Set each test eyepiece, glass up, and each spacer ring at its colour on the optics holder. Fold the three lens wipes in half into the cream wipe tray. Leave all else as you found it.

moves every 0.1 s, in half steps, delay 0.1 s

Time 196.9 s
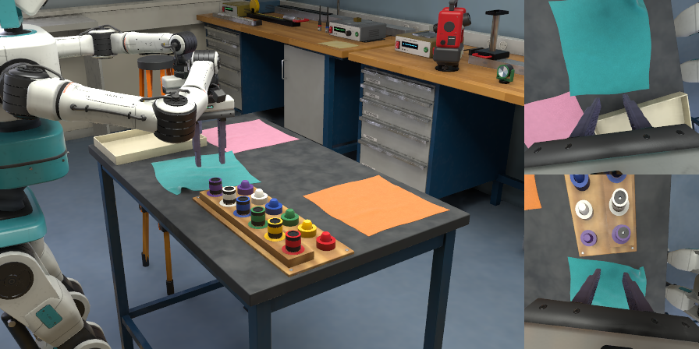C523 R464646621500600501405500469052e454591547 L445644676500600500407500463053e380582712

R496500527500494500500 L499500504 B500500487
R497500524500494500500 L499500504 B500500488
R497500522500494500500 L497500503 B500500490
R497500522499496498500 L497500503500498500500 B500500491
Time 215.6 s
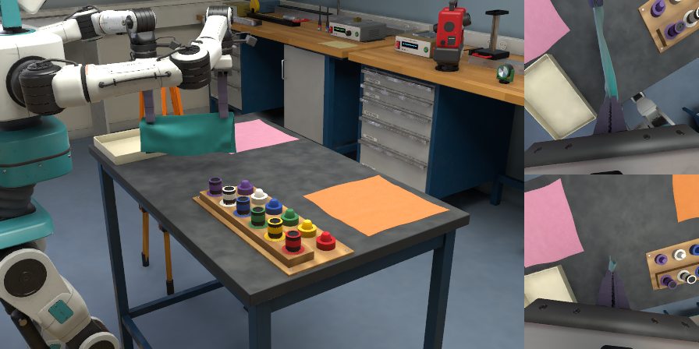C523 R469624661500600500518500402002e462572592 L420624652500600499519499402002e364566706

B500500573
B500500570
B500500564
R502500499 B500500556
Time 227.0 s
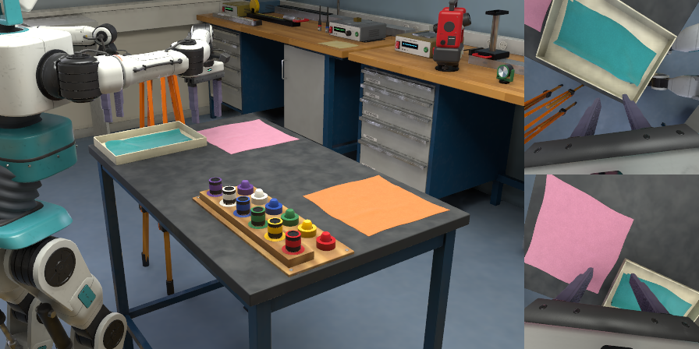C523 R456645715500600499428499431086e451580641 L379644719500600500460500408051e304578718

R527502487500536500500
R527504487500536500509 L500500500500502500500
R528504489500536500500
R528504489502536499509
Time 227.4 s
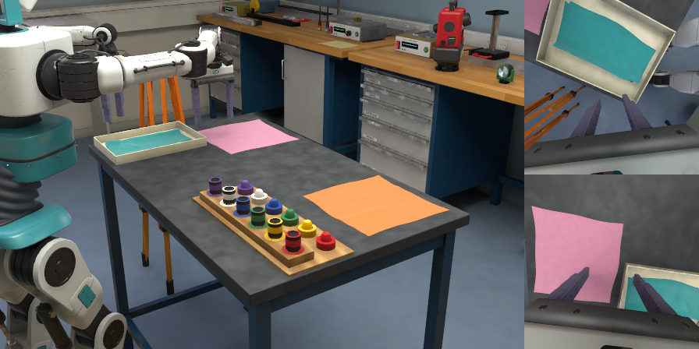C523 R462645712500600499412499453104e454581638 L379644719500600500458500409051e304578718

R528506489502536499500
R528508489500536500509
R529508491500536500500
R527508491499536498506
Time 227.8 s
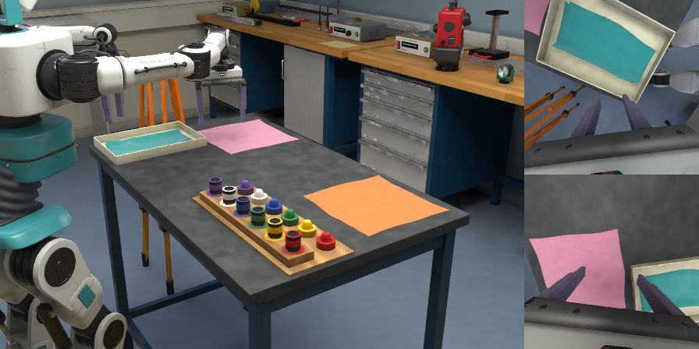C523 R467647710500600499403499476122e455581637 L379644719500600500458500409051e304578718

R526510490499536498500
R526512490502536499500
R528514489502536499500
R526516490500534500500
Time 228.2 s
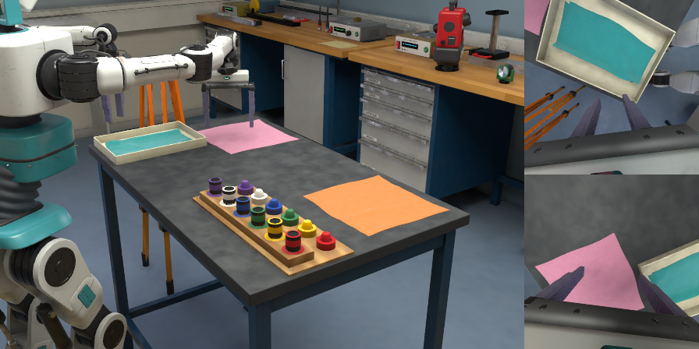C523 R474649707500600500400500508128e457583634 L379644719500600500458500409051e304578718

R523518493500526500500
R519520494500516500500
R515524493499508498500
R509528495
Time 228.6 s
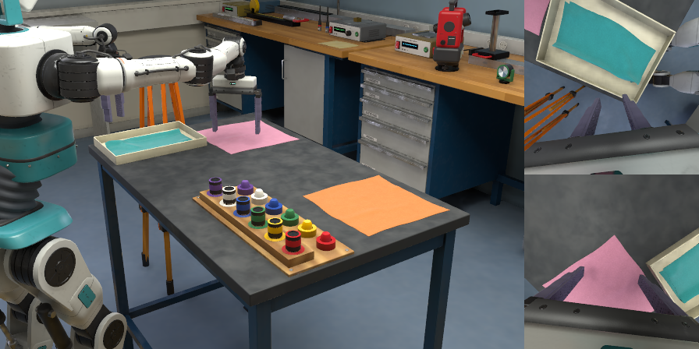C523 R478654706500600499403500522128e457585634 L379644719500600500458500409051e304578718

R506526498
R503522501
R500516500
R500512500
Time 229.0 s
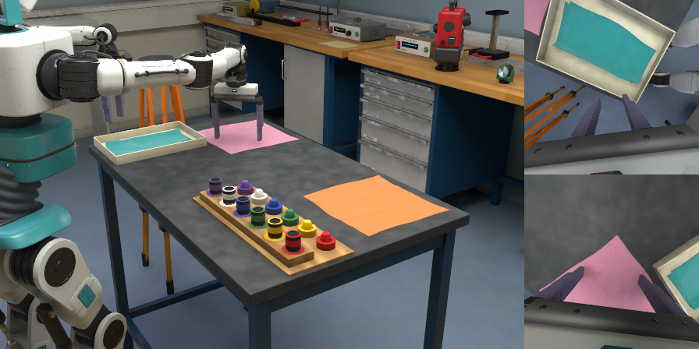C523 R479659706501600499402501522128e457587634 L379644719500600500458500409051e304578718

hold
hold
hold
R500500500
R500504500
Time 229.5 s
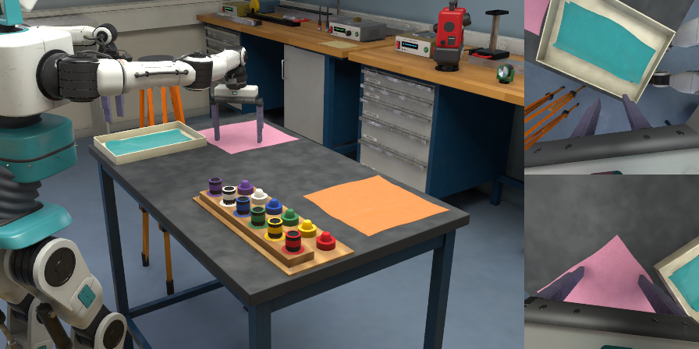C523 R479660706501600499402501522128e456587634 L379644719500600500458500409051e304578718

R500506500
R498506501
R500506500
R500506500
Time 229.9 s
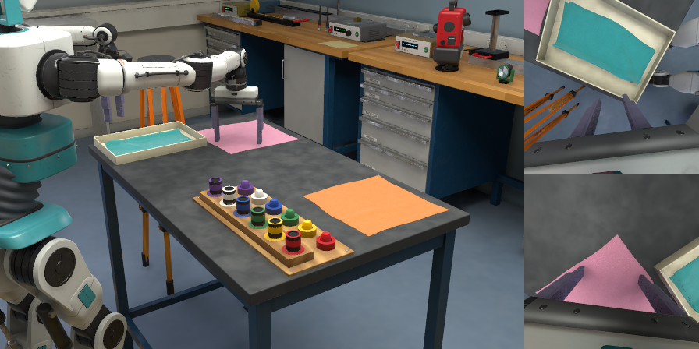C523 R479661706501600499402501522128e456588635 L379644719500600500458500409051e304578718

R500506500
R500506500
R500508500
R500508500
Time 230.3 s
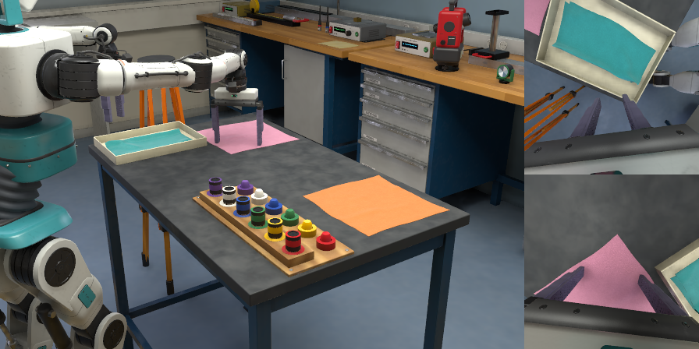C523 R479662706501600500402501522128e456588635 L379644719500600500458500409051e304578718

R500508500
R500510500500500500500
R500512500
R500500500
hold
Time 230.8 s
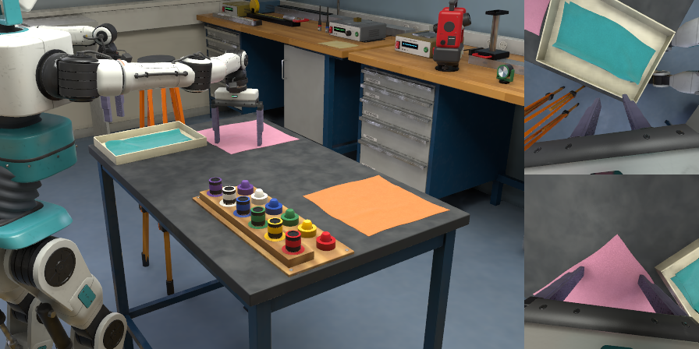C523 R479662706500600500402500522128e456588635 L379644719500600500458500409051e304578718

hold
hold
R502502499
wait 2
R502504499
R501506497
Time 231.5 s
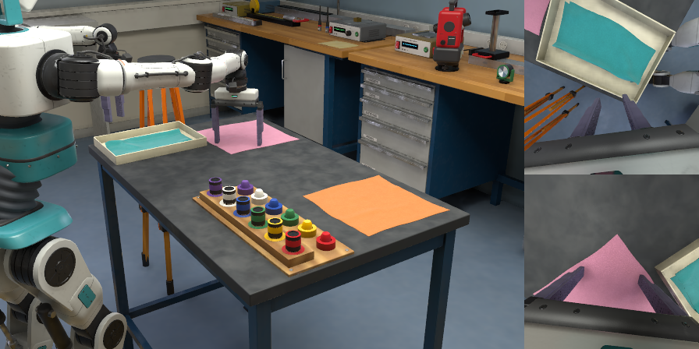C523 R479662706500600500402500522128e456588635 L379644719500600500458500409051e304578718

R504506494
R509506489500500500500
R514508479
R520508470
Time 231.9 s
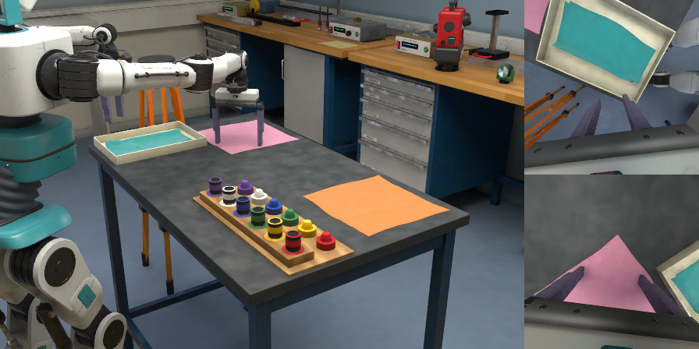C523 R480662704500600501402500522128e458589632 L379644719500600500458500409051e304578718

R523508465
R524508463
R523508461
R523510461
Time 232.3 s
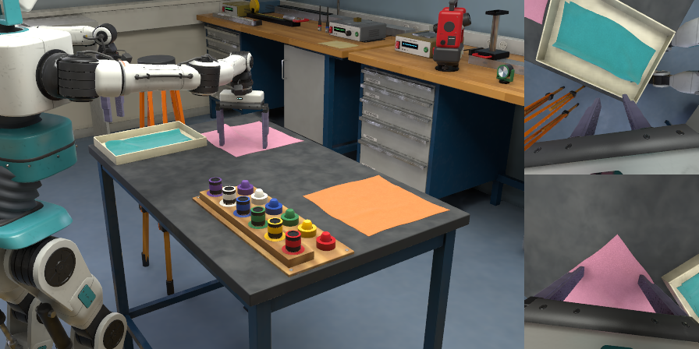C523 R484662698500600501402500522128e463589625 L379644719500600500458500409051e304578718

R521510462
R523508461
R523508461
R523508461
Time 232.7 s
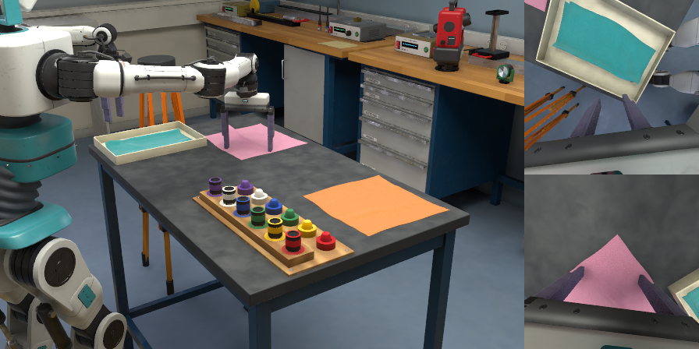C523 R489662691500600501402500522128e467589619 L379644719500600500458500409051e304578718

R521508462
R521508462
R523508459
R523510459
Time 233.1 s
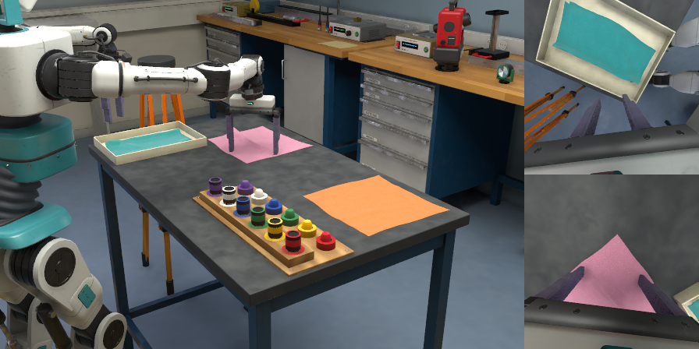C523 R493662684500600501402500522128e470589612 L379644719500600500458500409051e304578718

R521510460
R521510460
R523510459
R520510458
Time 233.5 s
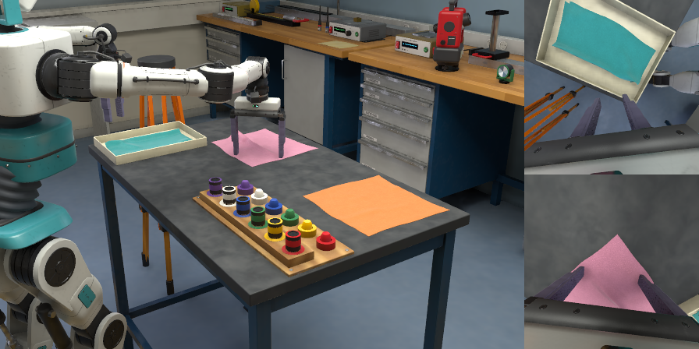C523 R497662677500600501402500522128e472588606 L379644719500600500458500409051e304578718

R518508458
R514508458
R506508460
R500508462
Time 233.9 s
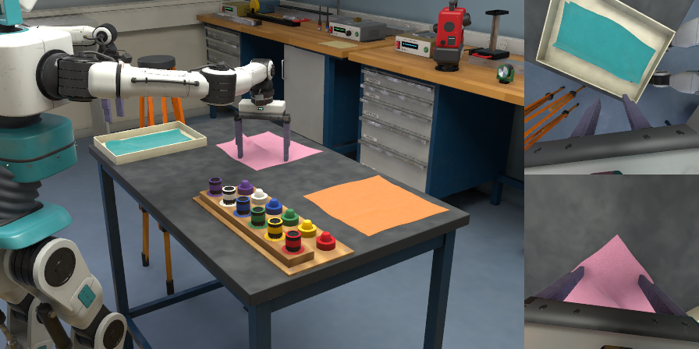C523 R499662670500600501402500522128e474588599 L379644719500600500458500409051e304578718

R498508469
R499508477
hold
hold
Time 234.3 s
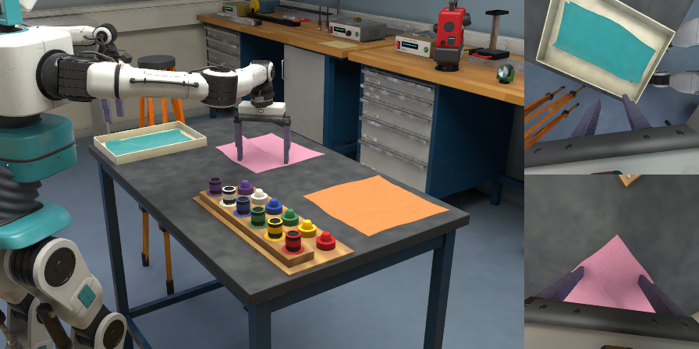C523 R499662666500600501402500522128e474588595 L379644719500600500458500409051e304578718

R499508492
R498508488
R494508483496500501500
R488508476
R484508469
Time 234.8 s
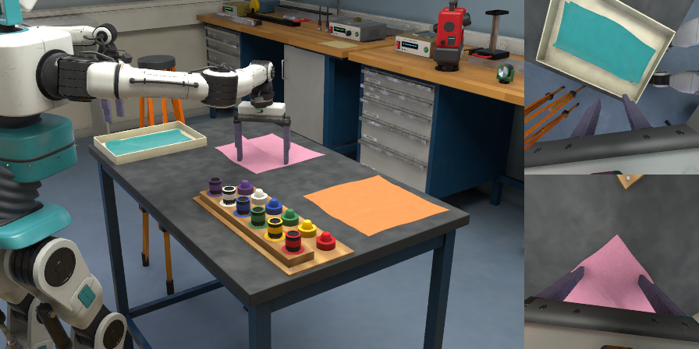C523 R498662665500600501402500522128e474588593 L379644719500600500458500409051e304578718

R478508465496500501500
R474508466
R471508469
R469508470
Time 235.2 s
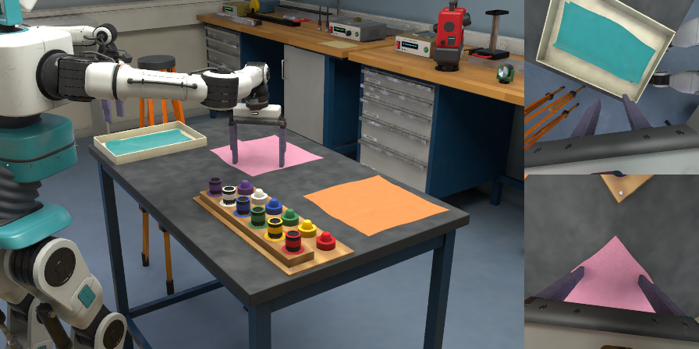C523 R494662659500600500403500523128e475587586 L379644719500600500458500409051e304578718

R466508473
R464508474
R464508474
R464508474
